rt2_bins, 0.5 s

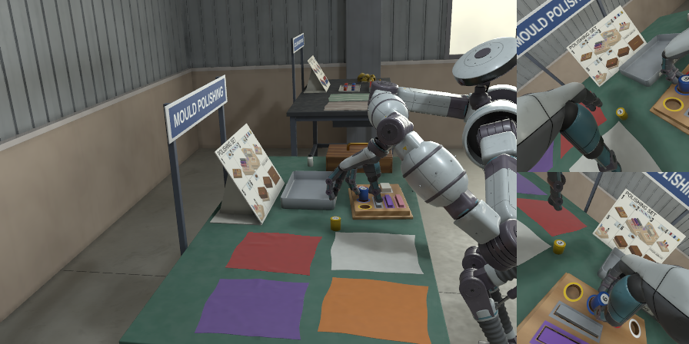R 525 360 73, 0 -1 -100, 95 32 0, 27, tips 21 33 153, 30 81 155, 6 80 154. L 490 610 146, 0 0 -100, -100 0 0, 119, tips 21 14 152, 30 -130 154, 6 -130 154. Base. Camera 111 2077 733, 41 -85 -31, -91 -42 -6

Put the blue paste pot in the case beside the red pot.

0 128 128 124 128 128 128 230 128 128 128 128 128 128 128 128 128 128 128 128 128 128 128 0 128 128 128 128 128 128 128 128 128 128 128 128
